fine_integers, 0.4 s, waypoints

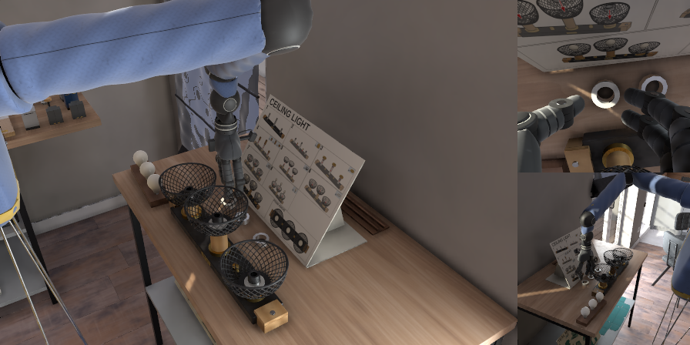R 684 -46 70, -2 0 -100, -20 -98 0, 47, tips 0 -35 177, 15 34 178, -15 34 178. Base. Camera 178 -1085 877, 42 72 -55, 86 -51 -2
68406,-4567,6984,-31243,3167,283,4707,0,-3548,17677,1517,3407,17782,-1517,3411,17838,0,0,0

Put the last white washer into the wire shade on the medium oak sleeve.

68037,-4543,2886,-31224,3189,232,4726,0,-3479,17677,1517,3423,17779,-1517,3424,17833,0,-2,-1
